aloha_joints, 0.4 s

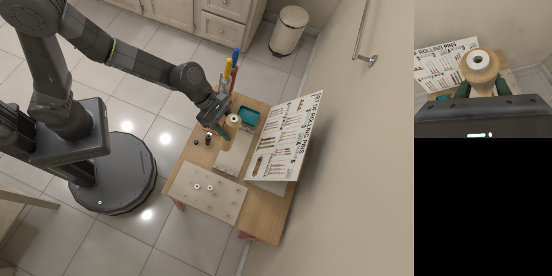R joints 13 31 94 -65 28 -92, 633 -258 390, 50 -55 -67, -74 -67 0, 46. Torso joints 486. Base. Camera 454 -541 1092, 13 36 -92, 97 -24 4
[0.228, 0.543, 1.643, -1.141, 0.482, -1.611, 0.42, 0.486, 0.000, 0.000, 0.000]

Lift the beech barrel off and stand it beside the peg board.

[0.385, 0.700, 1.678, -1.574, 0.378, -1.196, 0.32, 0.486, 0.000, 0.000, 0.000]
